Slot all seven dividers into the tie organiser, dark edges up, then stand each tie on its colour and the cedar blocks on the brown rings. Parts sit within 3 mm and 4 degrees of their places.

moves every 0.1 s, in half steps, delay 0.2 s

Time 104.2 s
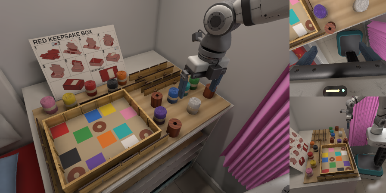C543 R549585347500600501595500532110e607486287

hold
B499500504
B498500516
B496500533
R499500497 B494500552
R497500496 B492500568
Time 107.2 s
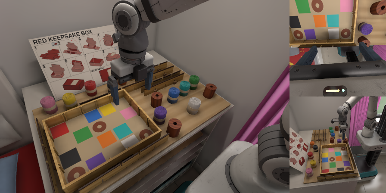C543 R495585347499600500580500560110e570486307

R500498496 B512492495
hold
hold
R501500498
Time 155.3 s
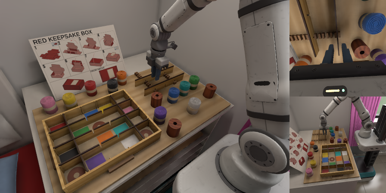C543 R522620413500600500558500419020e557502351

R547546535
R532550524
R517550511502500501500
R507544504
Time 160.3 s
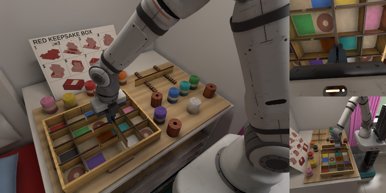C543 R475624344497600503582501558003e537499320

R502502496
R501502498498500499500
R500506500495500497500
R499506502495500497500
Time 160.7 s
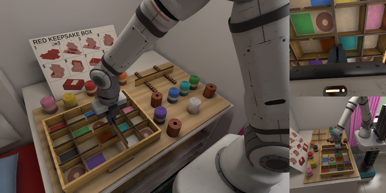C543 R475625344497600503582501558003e536499320

R499506502496500498500
R499512502
R499520502498500499500
R499530502
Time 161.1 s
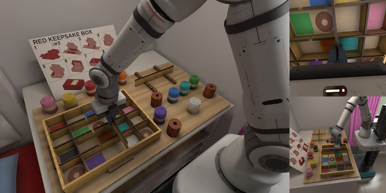C543 R475626344499600500582501557003e535500321

R499536502
R499534502
R500530500
R500520500
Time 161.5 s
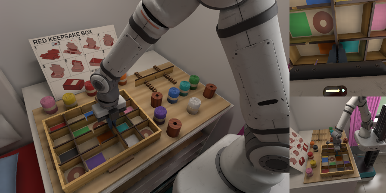C543 R475633344499600499582501558003e530504323

R500512500
R500504500
hold
hold
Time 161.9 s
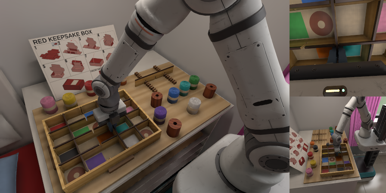C543 R475636344499600499582501557003e529505324

R500502500500500500517
R500500500
R500498500
R500490500
R500474500500502500500
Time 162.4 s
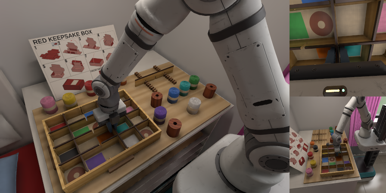C543 R475637344499600499582501557019e529505324

R500458500500508500500
R502438501500520500500
R502420505501532498500
R504420514501536498500
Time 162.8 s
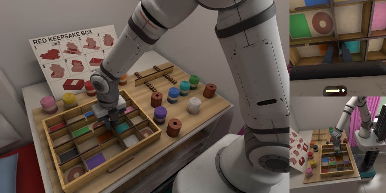C543 R475628344499600499586501551020e534501322

R507432524500536500500
R514448542500538500500
R520462556500538500500
R524480570500538500500
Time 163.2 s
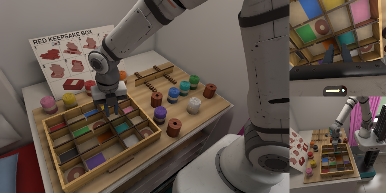C543 R477613350499600500597501526020e543496321

R529492581500536500500
R532498588501536498500
R531500590501536498500
R531500590500536500500
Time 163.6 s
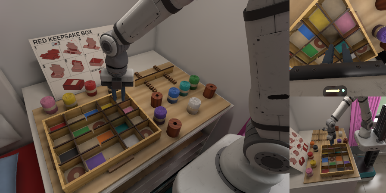C543 R483610367499600499600501498020e546496327

R531500590500538500500
R533500590501538498500
R532502592503536499500
R533502595502536501500
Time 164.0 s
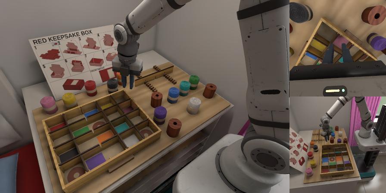C543 R490610386500600499595500470020e547498336

R535504596500538500500
R533510595501538498500
R530514591501536498500
R530518584502536501500
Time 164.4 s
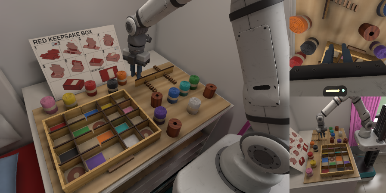C543 R498611407499600499583500445020e548503347

R528520579502536501500
R525522568501532498500
R520522556501528498500
R514516537502520501500
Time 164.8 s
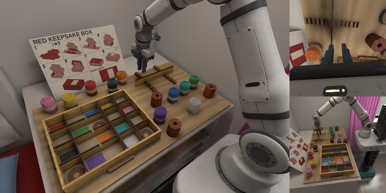C543 R504615424500600500566500425020e549510357

R507510520502510501500
R502504508500504500500
hold
hold
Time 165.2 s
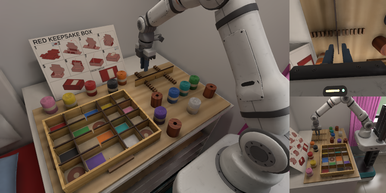C543 R506618430499600500558500419020e549513361

hold
hold
R511506508
R526516519
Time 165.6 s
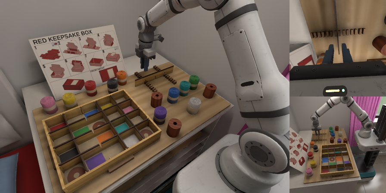C543 R506618430499600500558500419020e549513361

R545526531502502501500
R554536538
R548544533
R533550522
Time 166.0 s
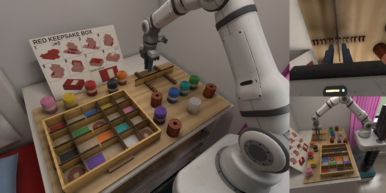C543 R515623436499600501557501418020e552515366

R517550511
R507544504
R500534500
R498522499500500500480
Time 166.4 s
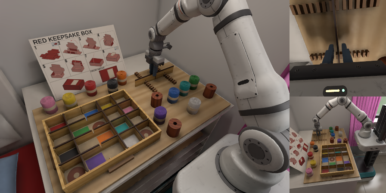C543 R519634439499600500557501418020e552520371

R500512500
R500506500
hold
hold
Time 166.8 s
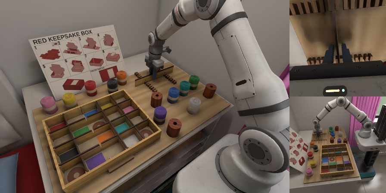C543 R519638439499600500557501418011e552522372

R501500498
hold
hold
R500500500
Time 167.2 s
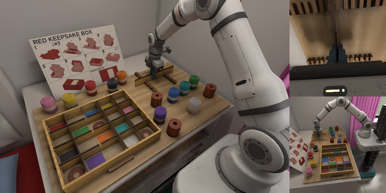C543 R519638439499600500557501418003e552522372

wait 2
R500482500
R500460500500498500500
R497436494501486498500
R492424485501474498500
R483428468500466500500
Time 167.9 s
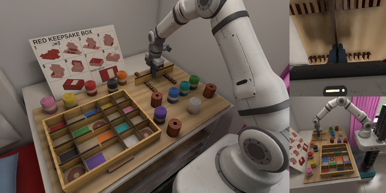C543 R519632439499600500559501419003e553518369

R475442453500464500500
R465464434501464498500
R455482419501464498500
R451492410500464500500
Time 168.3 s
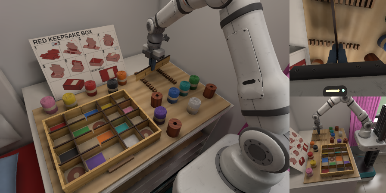C543 R515618431500600501577501436003e553509359

R450496407500466500500
R450500407500466500500
R448500406500466500500
R448500406500466500500
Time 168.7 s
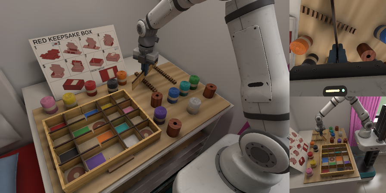C543 R504617411500600502591501459003e549504348

R450498407500466500500
R450500407500466500500
R450500407500466500500
R448500406500464500500
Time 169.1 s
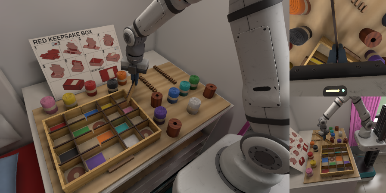C543 R492617391500600503599501484003e545500338

R448498406499464502500
R448498406499466502500
R450500407500466500500
R450500407500466500500
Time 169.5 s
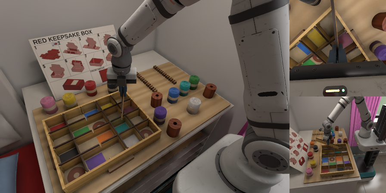C543 R481617371499600503599501511003e541499329

R450500407500466500500
R449500409502466501500
R449500409501466503500
R456504422499470502500
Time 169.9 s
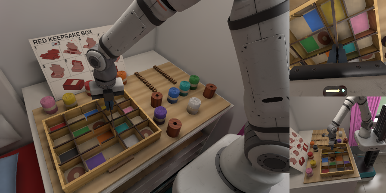C543 R469617351498600504593500536003e536499320

R465508438500474500500
R479514464500482500500
R492514485500488500500
R499508497
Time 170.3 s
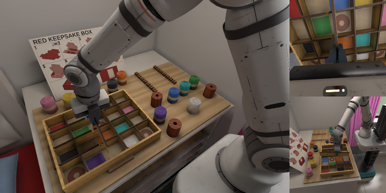C543 R460618335497600504583500555003e531501315

hold
hold
hold
R500508500499500502500
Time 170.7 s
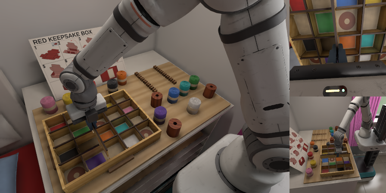C543 R460620334497600504582500558003e531502315

R501516498
R503518499
R501514498
R501512498
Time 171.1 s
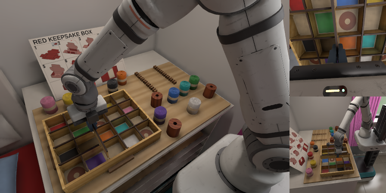C543 R460623334496600503582501558003e530502315

R501508498
R504504497
R504502497498500499500
R501504498496500498500
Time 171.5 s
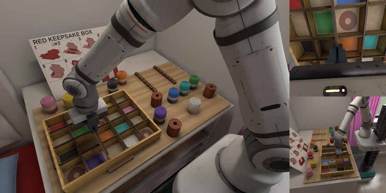C543 R460625334496600503582501558003e529503315

R500506500496500495500
R500506500496500495500
R499506502496500498500
R499512502496500498500
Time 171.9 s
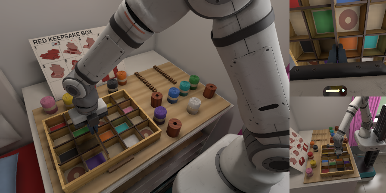C543 R460626334499600501582501558003e527504316

R499520502
R499530502
R500536500
R500534500
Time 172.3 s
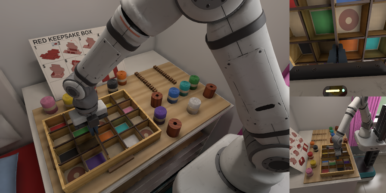C543 R460630334500600499582501558003e525506318

R500528500
R500520500
R500512500
hold
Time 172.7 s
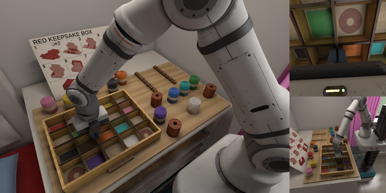C543 R460636334500600499582501558003e521509318

hold
R500502500500500500517
R500500500
R500498500
R500492500
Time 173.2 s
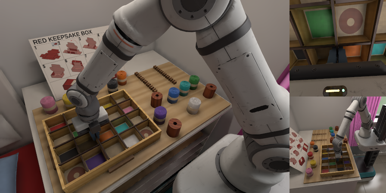C543 R460637334500600499582501558008e521509318

R500474500
R501454503
R501430510
R503416524500500500540
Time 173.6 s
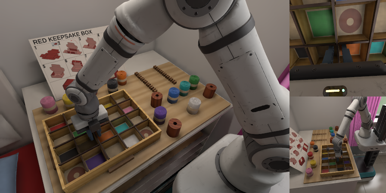C543 R460631334499600499582501558020e524507318

R508436557500500500540
R514468587500500500540
R516492606500500500540
R515498608500500500540
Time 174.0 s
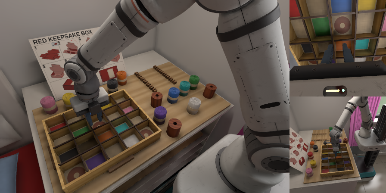C543 R462618346499600499582501558034e531502321

R516500606500500500533
R516500606
R517502607503500499500
R517500607
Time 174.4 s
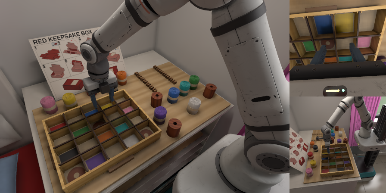C543 R466618369499600499582502558070e532505332

R516500606
R515500608
R515500608
R516500606
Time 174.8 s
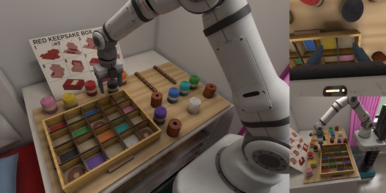C543 R469618392499600500582501558076e532511344

R516500606
R516500606
R514500596
R512500579
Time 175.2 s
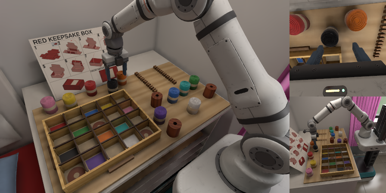C543 R473618416500600500582501558076e532519356

R507500554
R504500534
R503498515
hold
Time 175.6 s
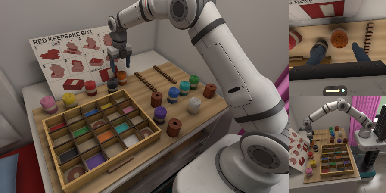C543 R475618429499600500582500558076e532526363

hold
R498500499
R498502499
R499512497
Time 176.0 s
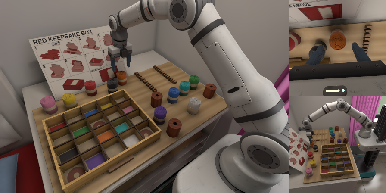C543 R475618429499600500582500558076e532526363

R501526498
R501538498
R500540500
R500532500
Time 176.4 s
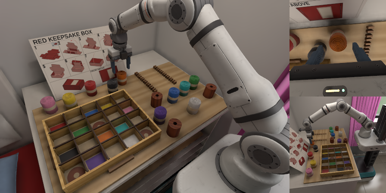C543 R475623429500600500582500558076e531528364

R500520500502500501460
R501510498500500500460
R501504498500500500460
R500502500500500500460
